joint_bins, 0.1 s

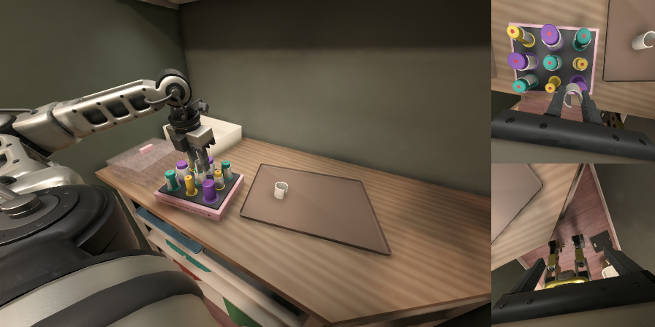R joints 123 41 -88 117 -57 98 -100, 317 -126 269, 0 0 -100, 0 -100 0, 110. L joints 86 103 -69 127 -84 97 37, 292 424 169, 14 3 -99, 23 -97 0, 30. Torso joints 401. Base. Head 44 34. Camera 103 62 433, 60 58 -56, 70 -72 0

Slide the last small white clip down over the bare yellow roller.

128 128 128 128 128 128 128 255 127 136 127 125 128 125 117 62 128 128 128 128 128 128
